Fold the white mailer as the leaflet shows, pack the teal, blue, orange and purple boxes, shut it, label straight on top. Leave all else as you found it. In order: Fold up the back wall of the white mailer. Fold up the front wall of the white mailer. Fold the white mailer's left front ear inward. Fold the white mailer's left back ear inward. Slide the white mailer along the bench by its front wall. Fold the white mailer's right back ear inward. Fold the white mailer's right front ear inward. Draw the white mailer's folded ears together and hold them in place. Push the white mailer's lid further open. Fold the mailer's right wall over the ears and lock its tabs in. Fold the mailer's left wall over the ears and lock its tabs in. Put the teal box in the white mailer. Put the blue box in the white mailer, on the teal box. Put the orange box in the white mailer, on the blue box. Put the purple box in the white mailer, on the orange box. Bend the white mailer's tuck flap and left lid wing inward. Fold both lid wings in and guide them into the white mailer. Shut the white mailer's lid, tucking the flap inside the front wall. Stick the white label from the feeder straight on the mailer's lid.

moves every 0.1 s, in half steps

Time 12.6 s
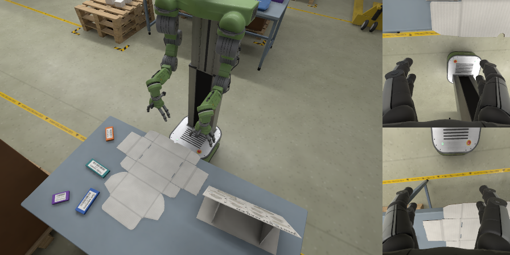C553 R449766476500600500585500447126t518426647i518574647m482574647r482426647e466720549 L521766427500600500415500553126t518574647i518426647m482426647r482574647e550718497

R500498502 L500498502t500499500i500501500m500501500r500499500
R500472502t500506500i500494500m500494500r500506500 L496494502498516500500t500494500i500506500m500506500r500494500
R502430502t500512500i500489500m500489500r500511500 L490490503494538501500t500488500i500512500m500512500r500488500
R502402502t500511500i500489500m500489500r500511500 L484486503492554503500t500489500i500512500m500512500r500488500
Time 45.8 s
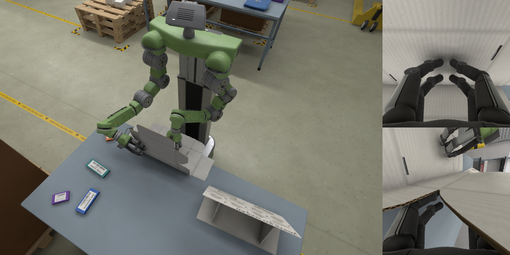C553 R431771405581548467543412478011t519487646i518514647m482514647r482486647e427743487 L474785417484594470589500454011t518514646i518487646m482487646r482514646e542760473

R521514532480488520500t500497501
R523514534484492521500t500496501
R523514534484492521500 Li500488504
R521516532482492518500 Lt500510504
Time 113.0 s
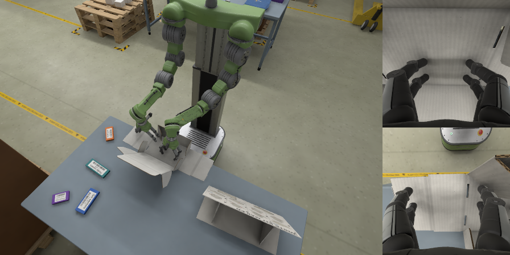C553 R433783445505599511589501454126t519426646i518571648m482575646r482426647e461721508 L472786409491599485588501452074t519545646i518455646m482455647r482545647e534726470

R544514498t500510501i500493499m500489501r500509500 Lt500506501i500483500
R530510501t500512500i500490499m500488500r500511499 Li500483500
R514506501t500510500i500490499m500489500r500511500 Li500483500
Rt500507500i500489500m500489500r500511500
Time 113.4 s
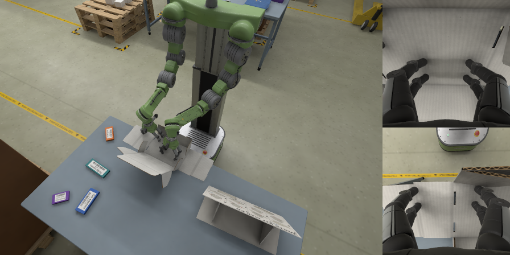C553 R441785445505599511589501454107t519439647i518562647m482562647r482438647e464722510 L472786409491598485588501452074t519545647i518455647m482455647r482545647e533726470

Rt500505500i500488500m500489500r500512500
Rt500505500i500488500m500489500r500512500
Rt500505500i500488500m500489500r500512500
Rt500507500i500488500m500489500r500512500
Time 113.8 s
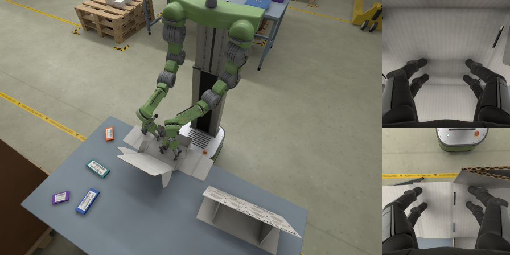C553 R441785445505599511589501454090t519445647i518550646m482550647r482450647e464722510 L472786409491598485588501452074t519545647i518455647m482455647r482545647e533726470

R496500498t500508500i500488500m500489500r500512500 Li500482500
R494496497t500509500i500488500m500488500r500512500 Lt499507500
R488482495t500509500i500488500m500488500r500512500
R482464494t500509500i500488500m500488500r500511500
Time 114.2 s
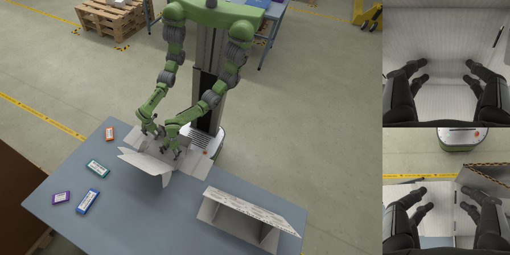C553 R439783445505599511589501454063t519456647i518535647m482535647r482466647e463721510 L472786409491598485588501452076t518546647i518455647m482455647r482545647e534726470

R480442494t500509500i500495500m500495500r500505500 Lt500507500i500484500
R482426494498500500500t500512500i500495500m500494500r500505500 Lt500498500i500504500m500507499r500492499
R489418489496500502500t500512500e496470496 Lt500491499i500514499m500515498r500485498
R492422477492500503500t500505499i500490498m500490498r500510498e499474490 Lt500486499i500520498m500519497r500481497
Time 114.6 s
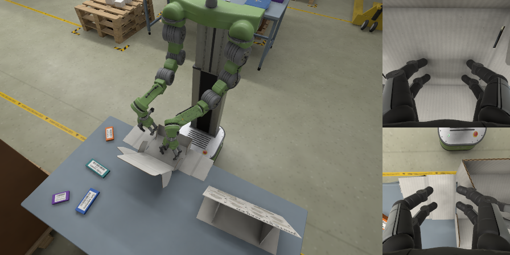C553 R436768444504600508589500454042t519469647i518527647m482527647r482473647e462715509 L472786409491598485588501452076t518547646i518456645m482461646r482539646e533726470

R492438453487500507500t500501500i500499500m500499500r500501500 Lt500487500i500514500m500509499r500491499
R492456431481500510500t500502500 Lt501491500i500509501m500498501r500502501
R492472413475500514500t500503500 L508532503t501495501i500505502m500491502r500509502
R492484413475500514500 Lt501497501i500503502m500491502r500510502
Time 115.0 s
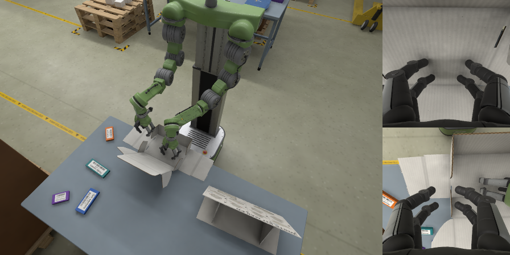C553 R434758433498600497589500454037t519472647i518525646m482525647r482475647e461713503 L471786409492598485588500453071t518544646i518457645m482468646r482531645e533726471

R495492447485500509500 Lt500498501i500502502m500493501r500508501
Li500501502m500495500
R498502498 Lt500500501m500496500r500504500
Li500500502m500496500
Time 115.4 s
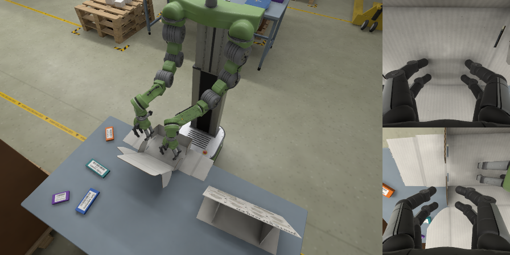C553 R433756424493599488589501454037t519474647i518526646m482526647r482474647e461713501 L471786409492598485588500452071t518544646i518457645m482460647r482541647e533726471

R497510492t500504500i500496500m500495500r500504500 Lr500503500
R489534471t500505500i500495500m500494500r500505500 Li500499502
R484554458t500505500r500505500
R485556467t500505500i500495500m500495500r500505500 Lm500499500
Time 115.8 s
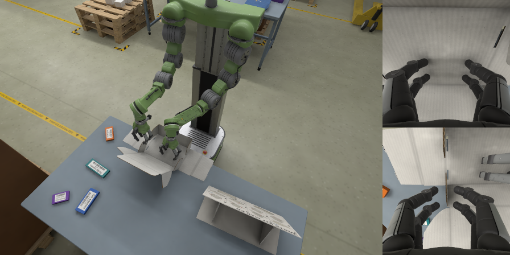C553 R431762419493599489589501454028t519478646i518522646m482521647r482479647e460714497 L471786409492598484588500453071t518544646i518457645m482457647r482543647e533726471

R492552479t500502499i500497499m500496499r500503499
R497548492t500510496i500484495m500484494r500516494
R498540496t500501500i500498500m500499500r500501500
R500524498t500507498i500490497m500490496r500510497 Lr500501500
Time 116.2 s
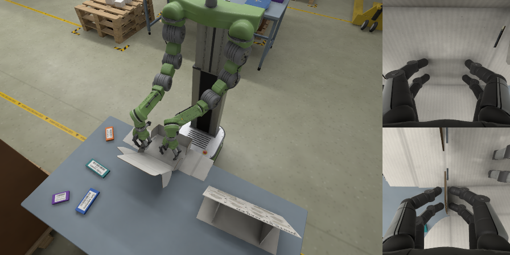C553 R430771416493599489589501454013t519485644i518514644m482512644r482487644e459716495 L471786409492598485588500452071t518544646i518457645m482457647r482543647e533726471

R500508498t500496503i500506503m500507503r500493503
Rt500497502i500505502r500495502
Rt500496502
Rt500503500i500497501m500498501r500502501
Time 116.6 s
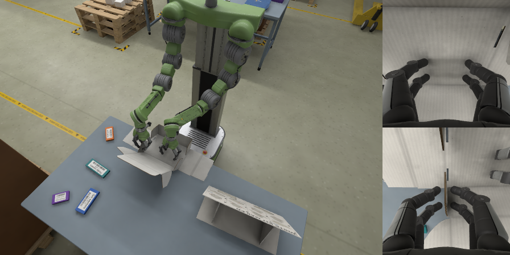C553 R430773416493599488589501454019t519482647i518517646m482517647r482483646e459717496 L471786409492598485588500452071t518544646i518457645m482457647r482544647e533726471

Rt500506500m500495500r500505500
Ri500495500
Rt500505500i500494500m500494500r500505500
Rt500505500i500494500m500495500r500505500
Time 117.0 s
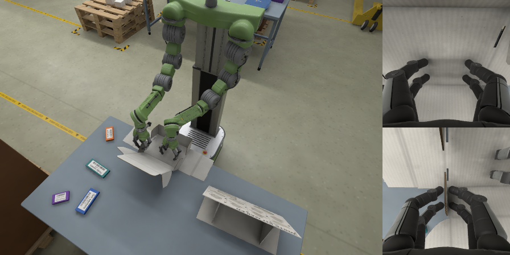C553 R430773416493599488589501454009t519488647i518513647m482512647r482487647e459717496 L471786409492598485588500452071t518544646i518457645m482457647r482544647e533726471

Rt500505500i500494500m500495500r500505500
Rt500505500i500494500m500494500r500505500
Rt500501499i500498499m500498499
Rt500507496i500489494m500490495r500509495
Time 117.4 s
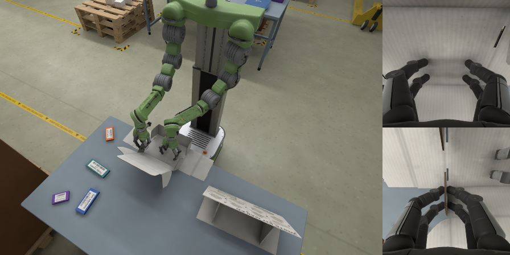C553 R430773416493599488589501454000t519491647i518508647m482508647r482492647e459717496 L471786409492598484588500452071t518544646i518457645m482457647r482544647e533726471

Rt500513493i500481489m500482490r500517490
Rt500516491i500477487m500477487r500522487
Rt500516492m500478488r500521489
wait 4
R500498498
hold
hold
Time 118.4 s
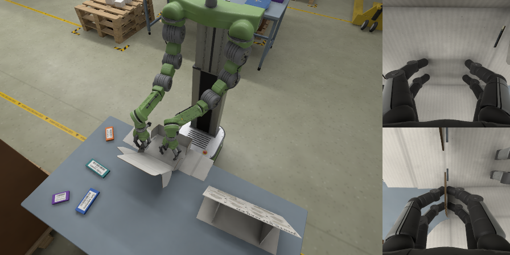C553 R430773416493599488589501454000t519493646i518506646m482507646r482494646e459717496 L471786409492598485588500452071t518544646i518457645m482457647r482544647e533726471

R507502513
R516510528
R519518534
R519524536 Lt500501501
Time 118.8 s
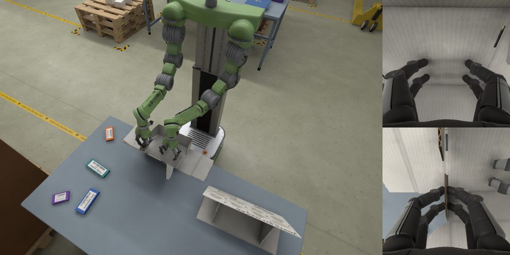C553 R432774421492599486589500454000t518493646i518506646m482506645r482494645e461720501 L471786409492598485588500452071t518544646i518457645m482457647r482544647e533725470

R517528532 L508530503i500498502m500498500r500501500
R514530525m500480490 L508524503t500503501i500496502m500497500r500503500
R509526517 L510508503t500504500m500496500r500504500
R507522513 L512488505t501497500i500504502m500503500r500497500
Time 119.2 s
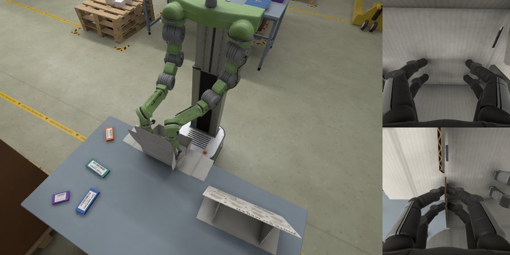C553 R434777424492599486589501454000t518493646i518506646m482506645r482494645e463723506 L472786409492599485588500453074t518545647i518455646m482454647r482546647e534726471

L511456507500500498500t501490500i500511501m500509500r500490500
L511422507500498498500t500488500m500511500r500489500
L520410506502498498500t500488500i500512500m500512500r500488500e502482496
L530414503504500496500t500489500i500511500m500512500r500488500
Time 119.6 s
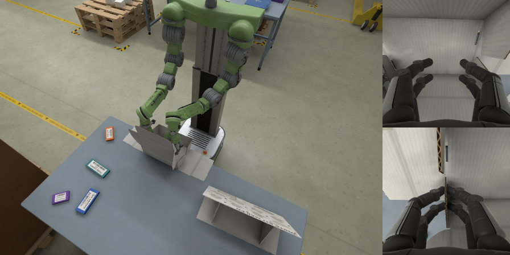C553 R434777424492599486589500454000t518493646i518506646m482506645r482493645e464723506 L476770411493599486589499454049t518532647i518467647m482466647r482534647e535723472

L549434492507500495500t500495500i500506500m500506500r500495500
L566454482509498495500t500496500i500505500m500506500r500494500
L585478475513500493500t500494499i500509498m500509498r500491498
L589492472513500493500t500484495i500523493m500523493r500477493
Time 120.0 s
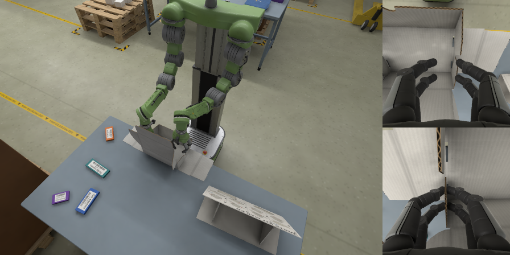C553 R434777424492599486589500454000t518493646i518506646m482506645r482493645e464723506 L491762407497600493589499454032t519524646i518477646m482475646r482525646e539719470

Rm500481491r500520490 L558500481t500497499i500504499m500505499r500496499
L521500494t500505501i500493501m500495501r500505501
L504500500
L500498502i500492502
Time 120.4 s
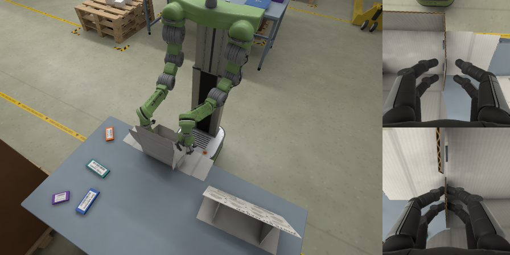C553 R434777424492599486589501454000t518493646i518506646m482506645r482493645e464723506 L496762405498600495589499454032t519525646i518477646m482477646r482523646e542719469

Lm500497501r500503501
L498510498502500498500t500498500i500503500m500503500r500497500
L497532494508500497500t500488497i500517495m500516496r500484496
L495548491510500497500t500498499i500503499m500503499r500497499
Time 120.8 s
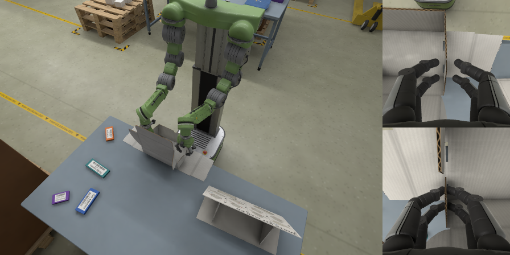C553 R434777424492599486589501454000t518493646i518506646m482506645r482493645e464723506 L496767404500600499589500454021t519520645i518482645m482482645r482518645e541719467

L497550494t500489496i500516495m500515495r500485495
Rt500516491i500477487m500482492r500519491 L498548500t500504501i500493502m500493502r500507502
L500544502t500504502i500494502
L500536502t500502503i500497503m500498503r500503503
